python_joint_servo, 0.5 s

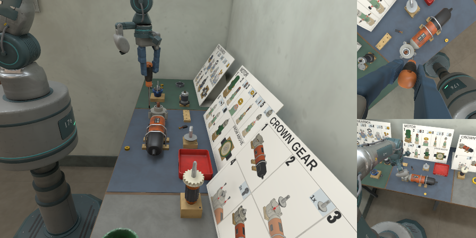R joints -1 15 114 1 50 -119, 500 15 252, 2 1 -100, -87 -50 -2, 31. Torso joints 250. Base. Camera 586 -845 513, 6 87 -48, 100 -4 4
arm.servo_j([-0.026, 0.270, 1.982, 0.014, 0.870, -2.073])
arm.gripper.move(0.031)
torso.move(0.250)
base.move(0.000, 0.000, 0.000)

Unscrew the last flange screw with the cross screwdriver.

arm.servo_j([-0.128, 0.267, 1.984, -0.009, 0.869, -0.852])
arm.gripper.move(0.001)
